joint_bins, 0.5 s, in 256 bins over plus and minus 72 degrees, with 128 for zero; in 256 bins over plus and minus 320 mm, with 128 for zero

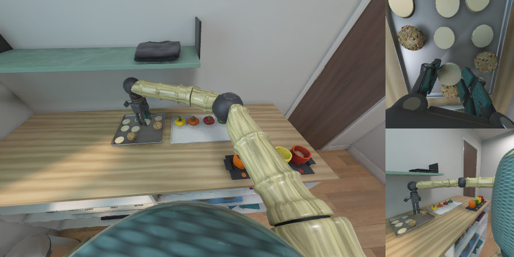R joints 90 -16 88 65 -90 -89 -5, 671 426 893, 1 0 -100, 100 -7 1, 50. Torso joints 587. Base. Head 11 45. Camera 130 16 1437, 69 13 -71, 19 -98 0

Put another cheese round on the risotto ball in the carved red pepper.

129 149 129 155 128 127 133 100 127 128 128 128 128 128
